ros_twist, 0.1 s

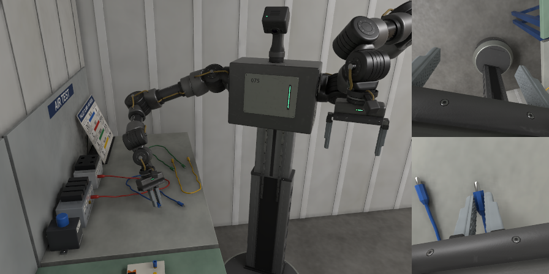R 424 -383 942, 15 35 -92, 92 -40 0, 13. L 555 304 1372, 0 0 -100, 0 -100 0, 110. Base. Camera 1400 246 1710, -85 -36 -38, -38 92 0

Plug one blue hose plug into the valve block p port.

right_twist: {linear: {x: 0.031, y: -0.033, z: 0.058}, angular: {x: 0.06, y: -0.01, z: -0.68}}
right_gripper: {position: 0.000}
left_twist: {linear: {x: 0.000, y: 0.000, z: 0.000}, angular: {x: 0.00, y: 0.00, z: 0.00}}
left_gripper: {position: 0.110}
cmd_vel: {linear: {x: 0.000, y: 0.000}, angular: {z: 0.00}}
